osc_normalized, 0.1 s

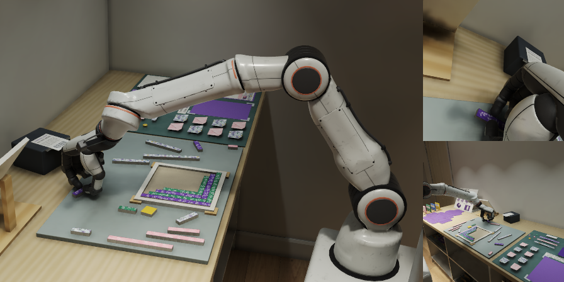R 774 119 17, 0 -1 -100, 93 -35 0, 0, tips 25 49 154, 26 79 156, 9 61 100, -14 57 90, -30 57 80. Base. Camera 101 1226 782, 26 -86 -43, -95 -32 6

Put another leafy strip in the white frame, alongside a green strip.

[-0.007, -0.003, 0.036, 0.000, 0.000, 0.000, 1.00, 0.000, 0.000, 0.000, 0.000, 0.000, 0.000, 0.000, 0.000, 0.000, 0.000, 0.000, -0.006, 0.001, 0.005, -0.010, 0.000, 0.000, 0.000]
